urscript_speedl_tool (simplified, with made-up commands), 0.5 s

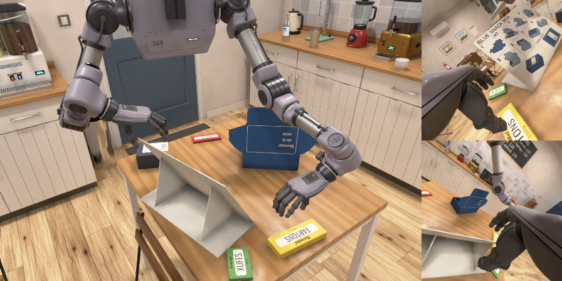R -201 448 782, 24 97 9, 90 -26 36, 70, tips 15 5 124, 24 89 125, 5 89 125, -15 89 122, -37 88 109. L 220 662 701, -26 96 -8, 92 27 28, 80, tips 15 1 124, 25 -94 125, 5 -94 125, -15 -95 122, -38 -93 108. Base. Camera 810, -2 51 86, 100 4 0

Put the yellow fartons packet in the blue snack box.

right: speedl(in_tool([0.000, 0.000, 0.000, 0.00, 0.00, 0.00]), a=5)
right: rq_move(71)
right: set_thumb([0.000, 0.000, 0.000])
right: set_index([0.000, 0.000, 0.000])
right: set_middle([0.000, 0.000, 0.000])
right: set_ring([0.000, 0.000, 0.000])
right: set_little([0.000, 0.000, 0.000])
left: speedl(in_tool([0.000, 0.000, 0.000, 0.00, 0.00, 0.00]), a=5)
left: rq_move(43)
left: set_thumb([0.000, 0.000, 0.000])
left: set_index([0.000, 0.000, 0.000])
left: set_middle([0.000, 0.000, 0.000])
left: set_ring([0.000, 0.000, 0.000])
left: set_little([0.000, 0.000, 0.000])
set_base([0.062, -0.075, 0.082])
